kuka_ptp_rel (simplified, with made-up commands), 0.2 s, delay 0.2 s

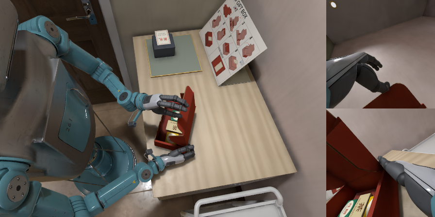R joints 11 15 -32 85 -38 -6 136, 528 -51 857, 44 86 -24, 89 -46 0, 0, tips 64 96 80, 23 81 105, 5 84 111. L joints 25 15 -52 113 -81 -32 92, 499 -29 1122, 90 -41 -16, -15 7 -99, 54, tips 15 -21 124, 21 -89 126, 4 -89 126. Torso joints 347. Base. Camera 413 -300 1704, 5 45 -89, 100 -9 1

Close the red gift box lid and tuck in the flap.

L: PTP_REL {A1 -0.01, A2 0.01, A3 -0.02, A4 -0.01, A5 -0.07, A6 -0.03, A7 0.07}
L: GRIP(92.4)
L: SET_thumb({thumb_x 0.0, thumb_y 3.8, thumb_z -1.0})
